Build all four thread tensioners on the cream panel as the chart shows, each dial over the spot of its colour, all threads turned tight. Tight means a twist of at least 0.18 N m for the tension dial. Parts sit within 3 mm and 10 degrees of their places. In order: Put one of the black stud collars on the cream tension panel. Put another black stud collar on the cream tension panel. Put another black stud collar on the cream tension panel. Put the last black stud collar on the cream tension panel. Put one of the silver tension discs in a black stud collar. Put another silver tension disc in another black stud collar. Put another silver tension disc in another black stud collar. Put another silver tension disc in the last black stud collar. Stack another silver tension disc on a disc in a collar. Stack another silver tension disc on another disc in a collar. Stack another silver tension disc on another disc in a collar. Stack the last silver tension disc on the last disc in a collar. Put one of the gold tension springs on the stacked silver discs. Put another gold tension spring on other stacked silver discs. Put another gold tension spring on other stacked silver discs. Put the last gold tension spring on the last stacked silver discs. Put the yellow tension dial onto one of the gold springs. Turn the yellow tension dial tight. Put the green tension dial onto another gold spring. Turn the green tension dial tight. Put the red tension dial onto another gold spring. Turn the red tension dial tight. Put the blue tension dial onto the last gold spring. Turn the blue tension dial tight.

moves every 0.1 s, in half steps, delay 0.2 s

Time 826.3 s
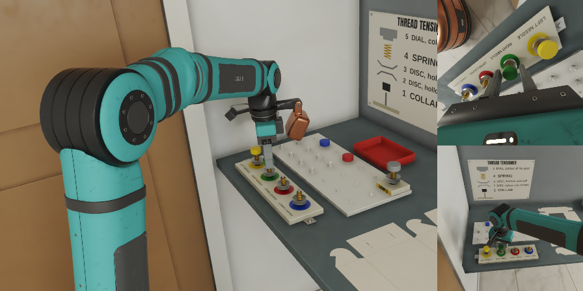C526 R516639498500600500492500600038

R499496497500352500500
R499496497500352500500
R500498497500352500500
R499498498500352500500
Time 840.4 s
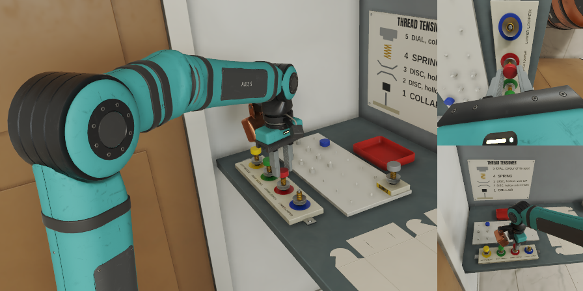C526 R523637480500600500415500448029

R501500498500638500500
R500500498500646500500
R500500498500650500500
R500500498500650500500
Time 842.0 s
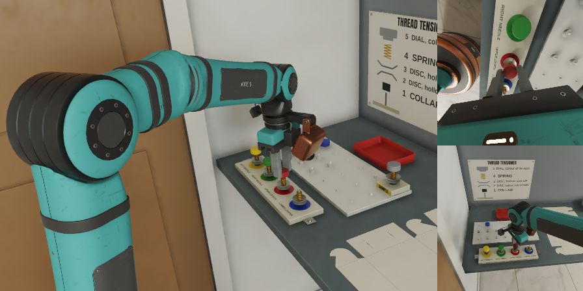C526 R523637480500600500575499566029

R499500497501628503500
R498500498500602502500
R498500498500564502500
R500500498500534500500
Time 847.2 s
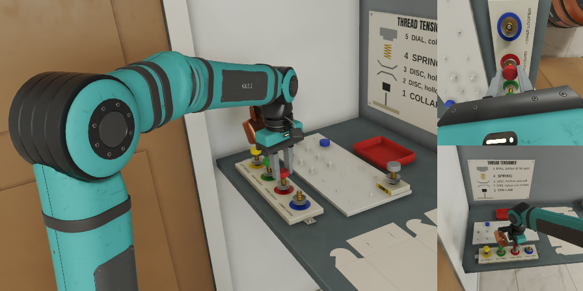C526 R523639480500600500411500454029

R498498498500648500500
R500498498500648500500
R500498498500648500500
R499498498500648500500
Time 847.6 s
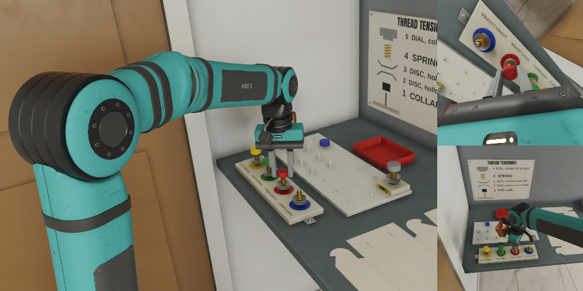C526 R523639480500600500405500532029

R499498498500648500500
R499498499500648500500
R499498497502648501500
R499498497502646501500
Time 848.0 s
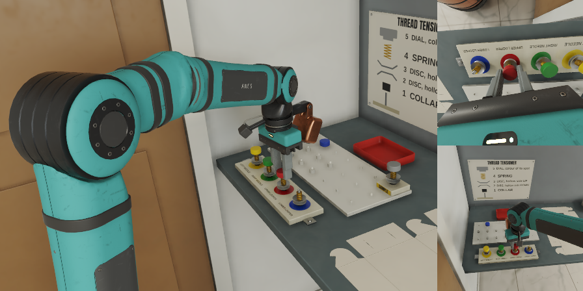C526 R523639480500600500458500591029

R498498498502646500500
R500498498500646500500
R499498498500648500500
R499498498500648500500
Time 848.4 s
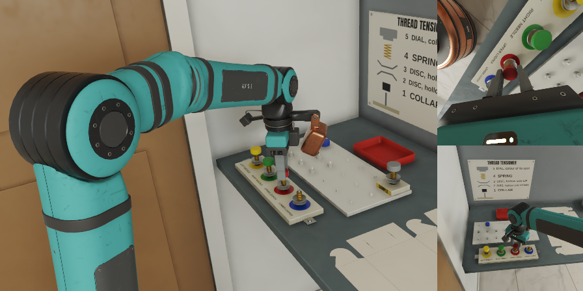C526 R523639480500600500546500589029

R499498498500648500500
R498498499500648500500
R499498497500642500500
R499498498500624500500
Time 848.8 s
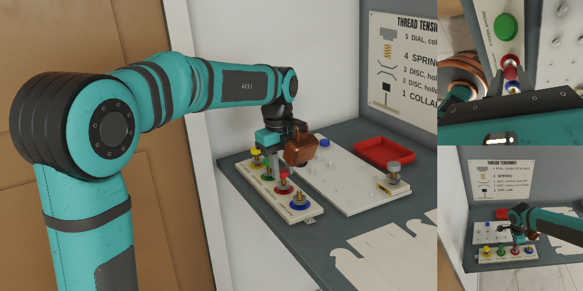C526 R523639480500600500593500537029

R500498498500596500500
R500498498500560500500
hold
hold
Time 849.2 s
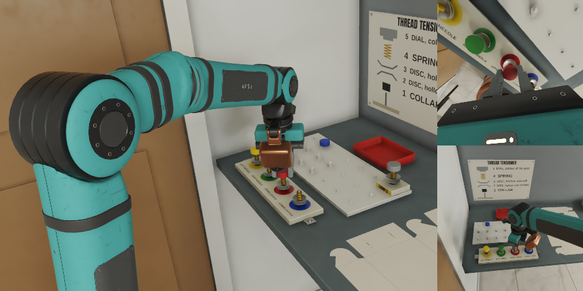C526 R523639480500600500596500473029

hold
hold
R499498498500472500510
R499498498500442500508
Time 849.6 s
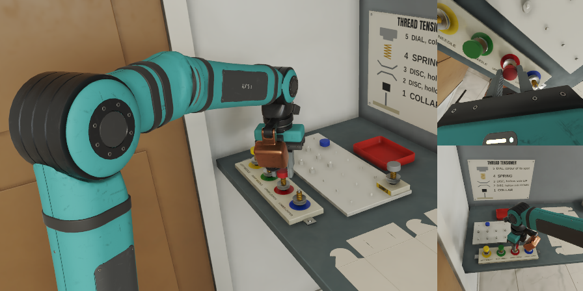C526 R523639480500600500594500465029

R499498498500404500500
R498496499500380500500
R498496498500364500500
R498498498500356500500
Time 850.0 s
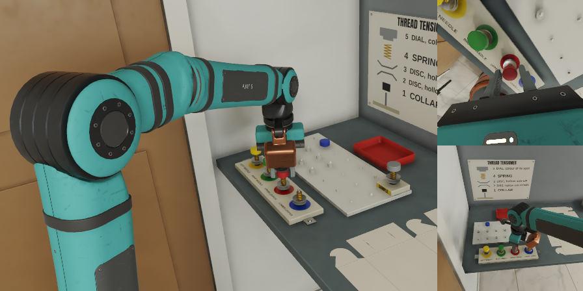C526 R523639480500600500600500497037

R499498498500354498500
R499498497501352498500
R500496497501352498500
R500496497500352500500
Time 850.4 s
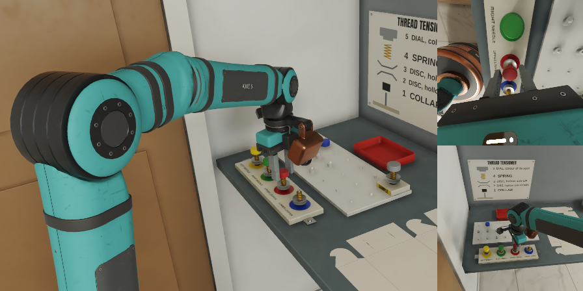C526 R523639480500600500573500568037

R499496498500352500500
R499498498500354500500
R498498498500354500500
R498498498500354500500
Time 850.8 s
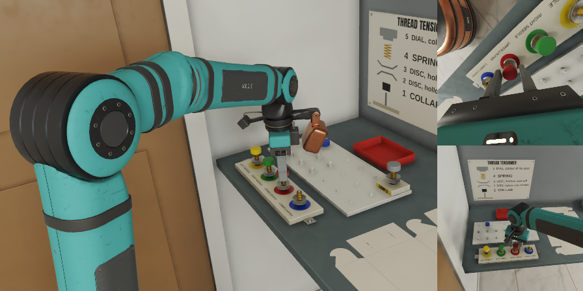C526 R523639480500600500491500600037

R499498498500352500500
R499496497502352501500
R500496497502352501500
R500496497500354500500
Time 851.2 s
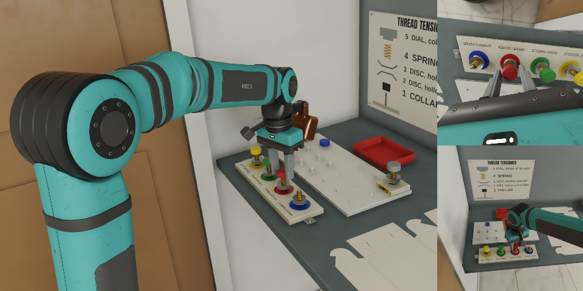C526 R523639480500600500428501570037

R499498498500354500500
R498498499500352500500
R498498498500352500500
R498496498500352500500
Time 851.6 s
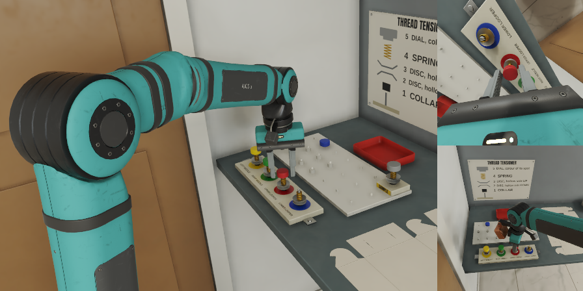C526 R523639480500600500400500497037

R499496497500354500500
R499496497500354500500
R500498497500352500500
R500498497500352500500
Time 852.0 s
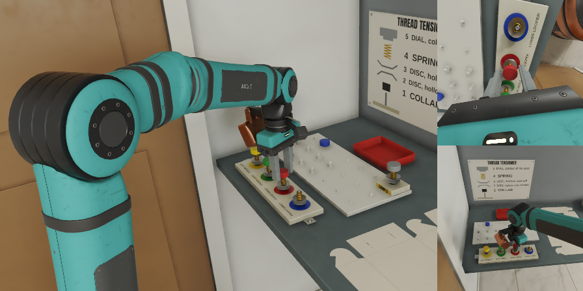C526 R523639480500600500441500419037

R499498498500352500500
R500498498500354500500
R498496498500366500500
R498496498500386500487
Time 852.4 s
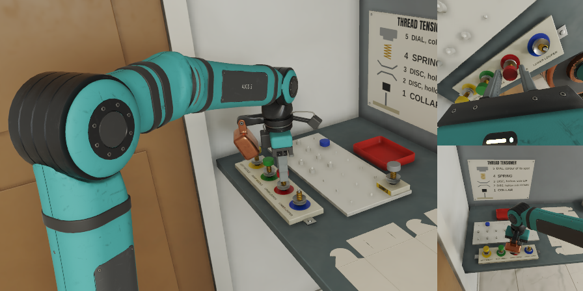C526 R523639480500600500508500400037

R499496497500436500500
R499498497500496500500
R500498497500558500500
R500498497500604500493
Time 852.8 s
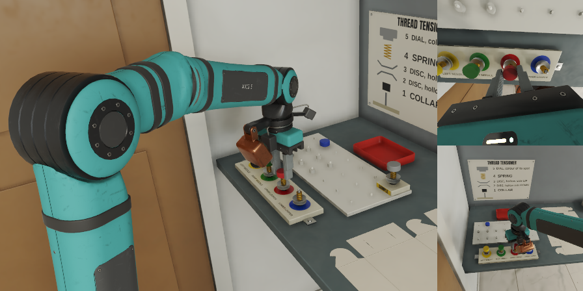C526 R523639480500600500559500420029

R499498497500630500504
R499498497500642500500
R498498498500646500500
R498498498500648500500
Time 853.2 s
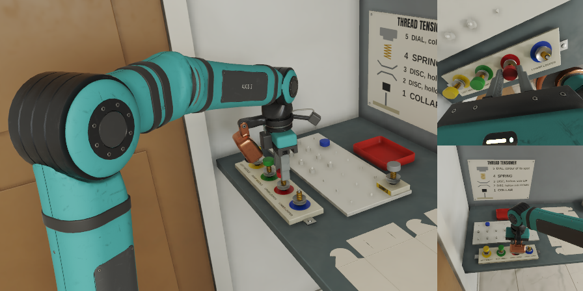C526 R523639480500600500512500401029

R500498498500648500500
R499498498500648500500
R499498498500646500500
R499498499501646501500
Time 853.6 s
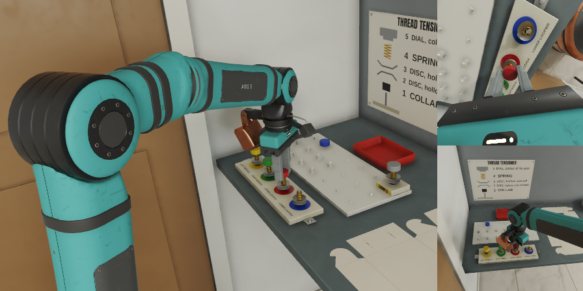C526 R523639480500600500436500423029

R498498499502648501500
R499498497502648501500
R498498498500648500500
R500498498500648500500
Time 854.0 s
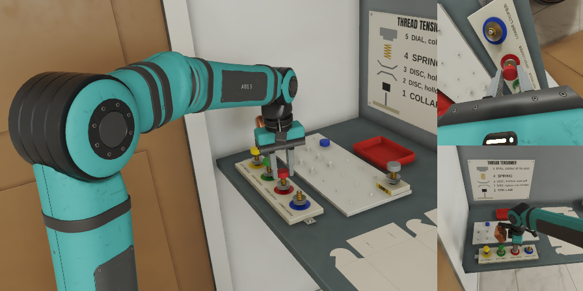C526 R523639480500600500400500493029

R500498498500648500500
R499498498501648502500
R499498498501646502500
R499498499501646501500
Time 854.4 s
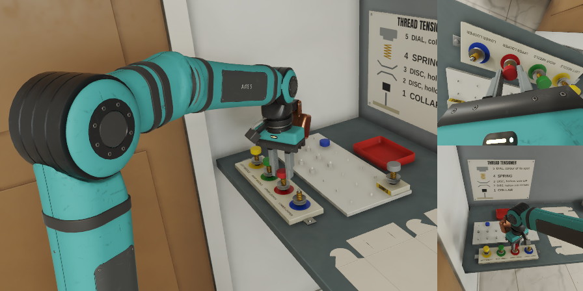C526 R523639480500600500426500567029

R499498497500646500500
R501498498500648500500
R500498498500648500500
R500498498500648500500
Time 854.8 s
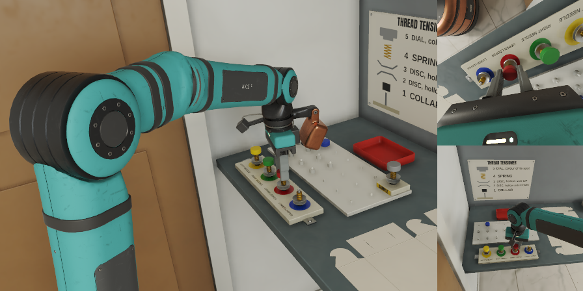C526 R523639480500600500497500600029

R499498498500648500500
R499498498500648500500
R499498498500648500500
R500498497500646500500
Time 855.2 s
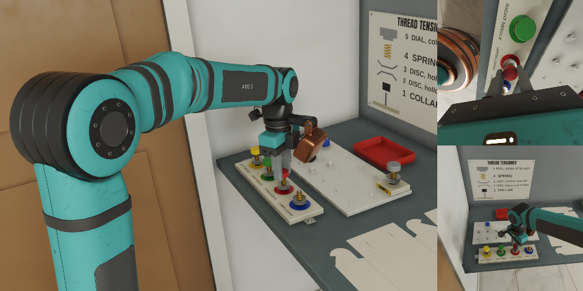C526 R523639480500600500571500571029

R499498497500640500500
R499498498500622500500
R500498498500596500500
R500498498500560500500
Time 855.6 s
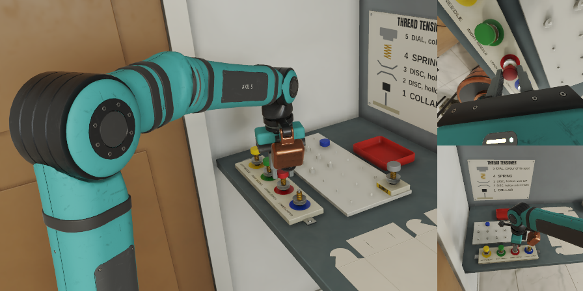C526 R523639480500600500600500491029

hold
hold
hold
hold
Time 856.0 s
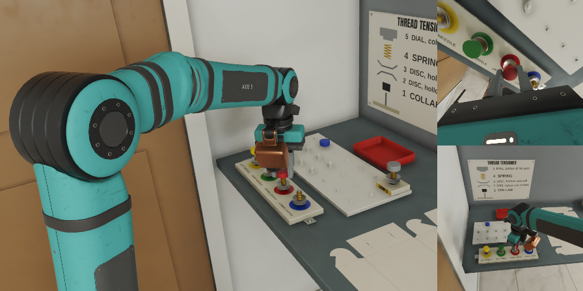C526 R523639480500600500594500466029

R499498498500474500510
R499498498499444498508
R499498498499406498500
R497496497500380498500
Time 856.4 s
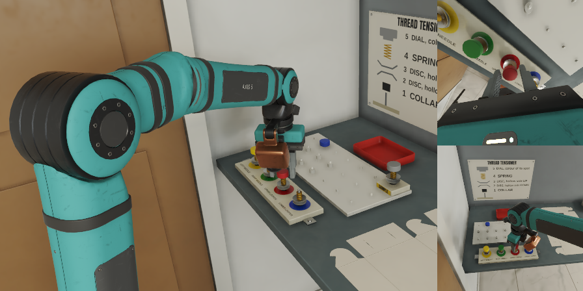C526 R523639480500600500596500471039

R498496496500362500500
R498496498500356500500
R499496498500354500500
R499498497500352500500
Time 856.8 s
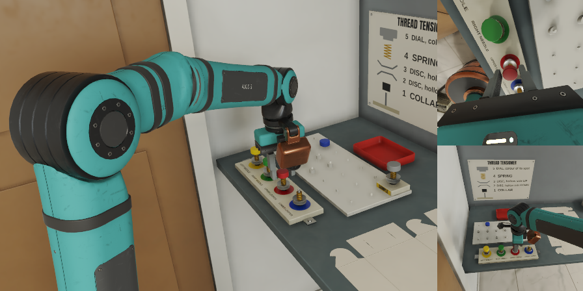C526 R523639480500600500594500534037

R500498497500352500500
R499498498500352500500
R499496498502354499500
R499496498502354499500
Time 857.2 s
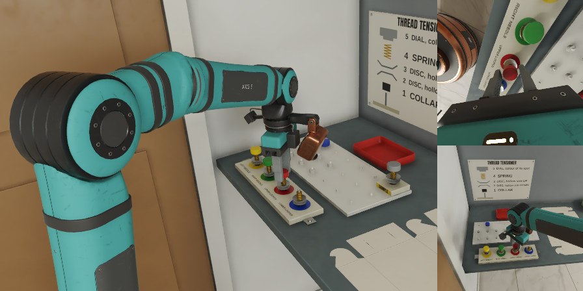C526 R523639480500600500540500592037

R500496498502352500500
R498498498500352500500
R499498498500352500500
R499498497500354500500
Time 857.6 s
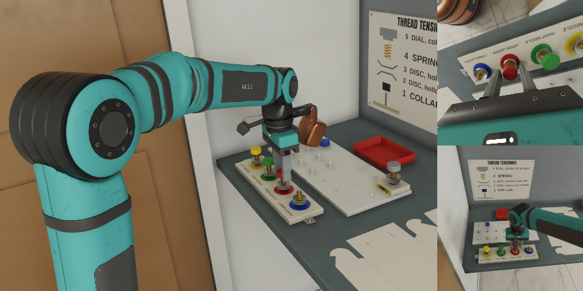C526 R523639480500600500462500592037

R500496497500354500500
R499496498500352500500
R499496498500352500500
R499498498500352500500
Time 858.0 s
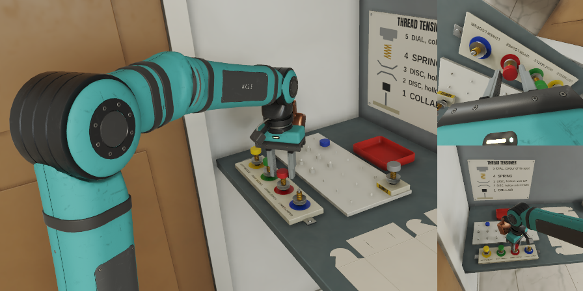C526 R523639480500600500404500527037

R500498498500354500500
R498498498500354500500
R499498497500352500500
R499496497500352500500
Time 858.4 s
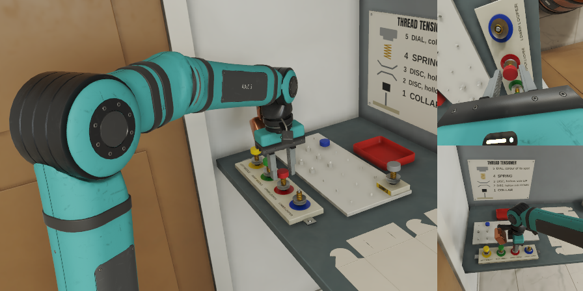C526 R523639480500600500414500449037

R500496497500352500500
R499496498500354500500
R499498498500370500500
R498498498500392500486
